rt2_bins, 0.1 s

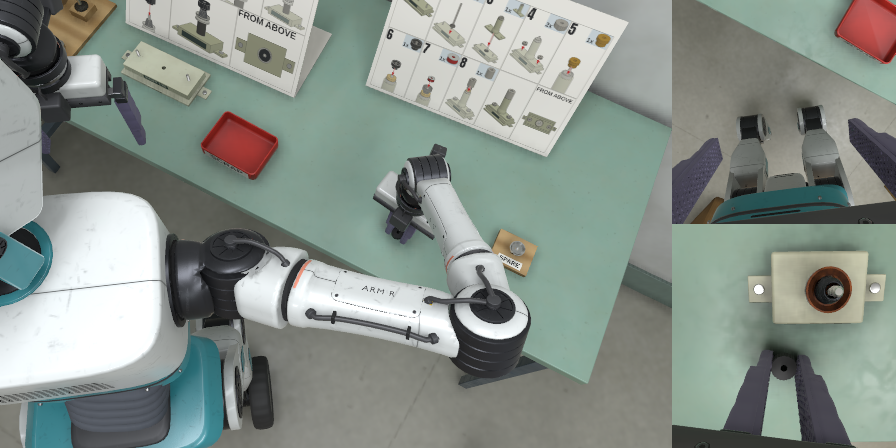R 192 -533 14, 0 0 -100, -70 -72 0, 24. L 302 -38 285, 0 0 -100, 0 -100 0, 128. Base. Camera -147 -298 1044, 34 -10 -94, -14 -99 6

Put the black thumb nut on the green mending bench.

0 128 128 128 128 128 128 184 128 128 128 128 128 128 0 128 128 128
